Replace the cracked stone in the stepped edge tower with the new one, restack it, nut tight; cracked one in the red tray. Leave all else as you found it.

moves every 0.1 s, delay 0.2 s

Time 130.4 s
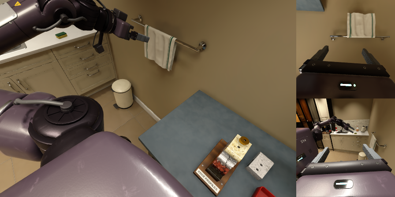C549 R589539285416507554554496584110e614564180 L489558383560550562432491573110e395539287 E550549

R498499499 E440505
E407507
E382509
L500499498 E370510
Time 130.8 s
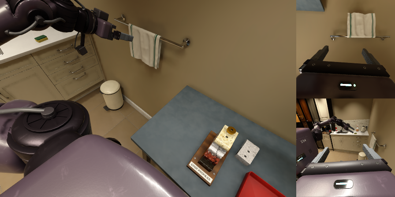C550 R575539303407507536535496593110e621563205 L457558377546550574418491557110e384539264 E538550

E373510
E392509
E423506
hold
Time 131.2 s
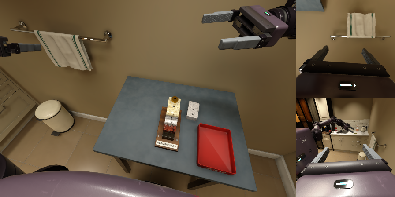C552 R525538331402507482482496598110e615562272 L385557333501550587401491506110e382538199 E506552

hold
hold
hold
hold
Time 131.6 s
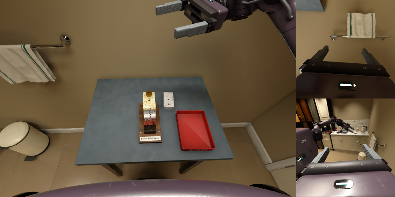C553 R509537334406507468467496594110e608562288 L371557315488550586401491492110e388538182 E498553

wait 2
Le496505503
Le492514506
Le489522508
Le489523509
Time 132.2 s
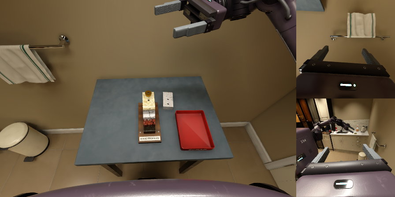C553 R509537334406507468467496594110e607562289 L371557315488550586401491491110e387541183 E498553

Le490521511
Le491519512
Le490520513
Le491520514
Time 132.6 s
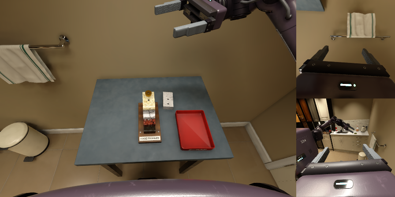C553 R509537334406507468467496594110e607562289 L371557315488550586401491491110e383550186 E498553

Le493518512
R502501499500501500468 L503500499499500501460e493513513
R506507500501505498500 L510503501498502502460e495501509
R511516501501509496500 L519507504496505504460e494493510
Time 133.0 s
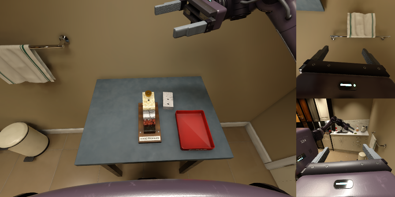C553 R510538334405508469469497595110e608562288 L372557315488550586401490492110e380558191 E498553

R518526502501515493500 L532513506492509507500
R524534505501521490500 L542517509490512509460
R527538506500524489500 L547519511489513510460
R528540506499524489500 L548520511489514510463
